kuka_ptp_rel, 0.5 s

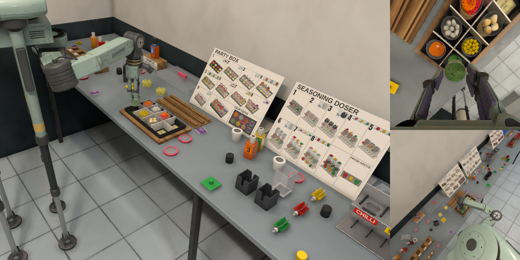R joints 100 100 -76 130 -74 94 70, 522 -193 111, 0 0 -100, -62 -79 0, 51. Torso joints 615. Base. Camera 63 -1466 819, 44 71 -55, 87 -49 7

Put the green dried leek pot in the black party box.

PTP_REL {A1 0.01, A2 -2.37, A3 -5.68, A4 1.61, A5 -5.48, A6 -2.95, A7 0.52}
GRIP(47.7)
